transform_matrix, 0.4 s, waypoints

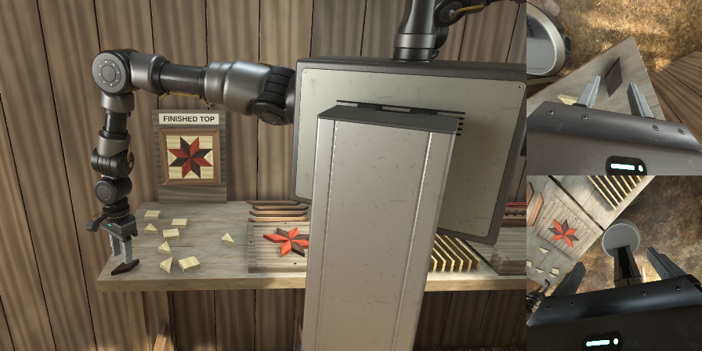R 317 13 453, 0 0 -100, 0 -100 0, 110. L -19 694 50, 0 0 -100, 20 98 0, 50. Base. Camera -673 -91 654, 83 43 -35, 46 -89 2
right matrix: 1.000 -0.001 -0.001 0.317 -0.001 -1.000 -0.001 0.013 -0.001 0.001 -1.000 0.453; gripper: 0.110
left matrix: -0.979 0.202 0.002 -0.019 0.202 0.979 -0.001 0.694 -0.002 -0.001 -1.000 0.050; gripper: 0.050
base: 0.000 0.000 0.000

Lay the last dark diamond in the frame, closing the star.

right matrix: 1.000 -0.001 -0.001 0.317 -0.001 -1.000 0.000 0.013 -0.001 0.000 -1.000 0.453
left matrix: -0.977 0.214 0.003 -0.018 0.214 0.977 -0.002 0.694 -0.003 -0.002 -1.000 0.017
